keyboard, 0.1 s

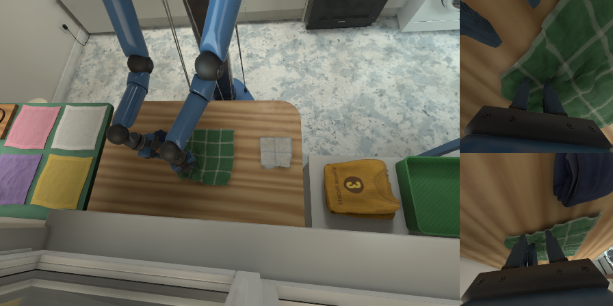R -380 832 290, 47 88 -5, 11 0 99, 36. L -287 877 235, 0 100 0, 83 0 55, 29. Base. Camera 1028, -11 94 32, 99 12 0

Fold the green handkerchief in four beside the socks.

L> a1 x1
